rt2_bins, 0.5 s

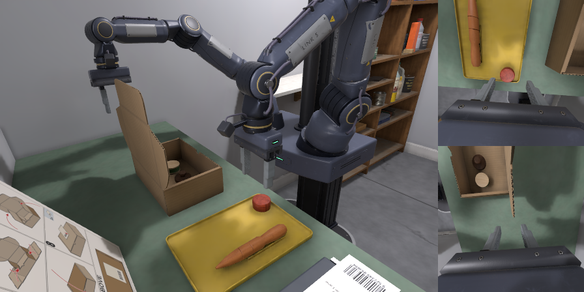R 619 -219 982, 4 10 -99, 100 1 4, 43. L 427 230 874, 0 0 -100, 0 -100 0, 67. Base. Camera 768 624 1205, -47 -77 -43, -83 55 -6

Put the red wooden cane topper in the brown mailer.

0 128 128 128 128 128 128 155 123 132 107 128 128 128 106 128 128 128
